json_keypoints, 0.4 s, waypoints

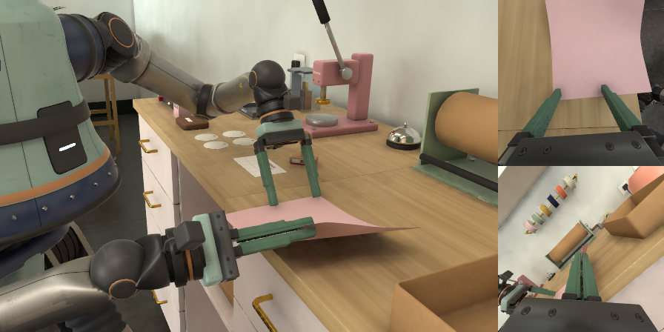R 532 -25 961, 78 62 8, 45 -46 -77, 2. L 452 217 895, 38 -35 -86, -68 -73 0, 80. Camera 658 -540 1239, -34 87 -35, 93 37 1
{"right": {"points": [438.4, -98.7, 950.8, 527.7, -19.9, 969.1, 537.3, -29.9, 952.6]}, "left": {"points": [407.1, 259.4, 998.2, 418.3, 180.6, 895.4, 486.4, 253.5, 895.4]}}

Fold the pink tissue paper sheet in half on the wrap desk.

{"right": {"points": [444.2, -72.2, 973.0, 524.5, 15.5, 992.0, 536.9, 4.2, 981.3]}, "left": {"points": [415.3, 274.4, 992.5, 428.1, 197.4, 888.5, 493.3, 273.1, 888.5]}}
